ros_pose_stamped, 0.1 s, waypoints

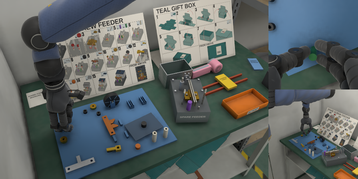R 825 -7 53, -1 0 -100, -65 76 0, 8, tips 0 -17 177, 15 12 178, -15 16 179. Base. Camera 268 198 734, 52 -51 -69, -69 -72 0
pose: {position: {x: 0.8254, y: -0.0072, z: 0.0533}, orientation: {x: 0.344, y: -0.939, z: -0.001, w: 0.002}}
gripper: {position: 0.0084}
thumb: {thumb_x: 0.0000, thumb_y: -0.0169, thumb_z: 0.1771}
index: {index_x: 0.0152, index_y: 0.0117, index_z: 0.1782}
middle: {middle_x: -0.0152, middle_y: 0.0163, middle_z: 0.1790}
base: {forward: 0.0000, left: 0.0000, turn_left: 0.000}

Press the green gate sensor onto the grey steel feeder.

pose: {position: {x: 0.8255, y: -0.0065, z: 0.0539}, orientation: {x: 0.344, y: -0.939, z: -0.001, w: 0.003}}
gripper: {position: 0.0003}
thumb: {thumb_x: 0.0000, thumb_y: -0.0114, thumb_z: 0.1751}
index: {index_x: 0.0152, index_y: 0.0082, index_z: 0.1781}
middle: {middle_x: -0.0152, middle_y: 0.0107, middle_z: 0.1773}
base: {forward: 0.0001, left: 0.0001, turn_left: 0.001}
